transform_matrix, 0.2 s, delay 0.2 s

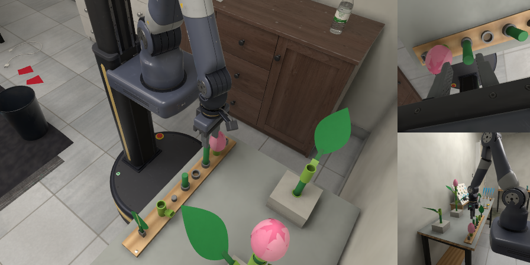R 338 -102 153, 1 -1 -100, -1 -100 1, 40. Base. Camera 641 -575 850, -38 52 -77, 79 61 2
matrix: 1.000 -0.009 0.007 0.338 -0.009 -1.000 -0.006 -0.102 0.007 0.006 -1.000 0.153; gripper: 0.040
base: 0.000 0.000 0.000

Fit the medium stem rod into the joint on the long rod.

matrix: 1.000 -0.005 0.004 0.331 -0.005 -1.000 0.001 -0.110 0.004 -0.001 -1.000 0.148
